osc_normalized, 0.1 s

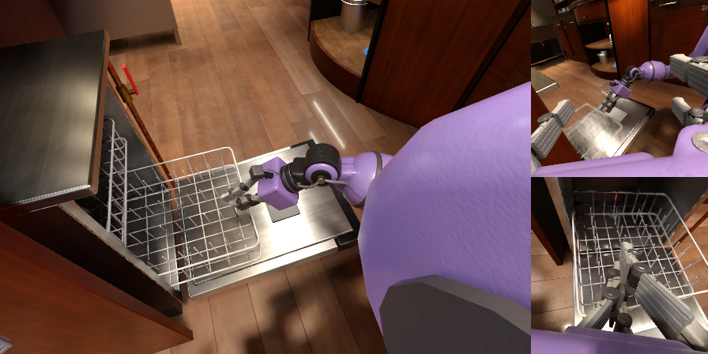R 646 190 419, 27 74 -61, 94 -34 0, 0. L 318 366 754, 68 -72 -14, -72 -69 6, 128. Camera 272 197 1011, 58 -14 -80, -29 -96 -4

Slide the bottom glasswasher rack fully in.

[-0.007, -0.131, -0.069, 0.003, -0.001, -0.020, 1.00, 0.000, 0.000, 0.000, 0.000, 0.000, 0.000, -1.00]
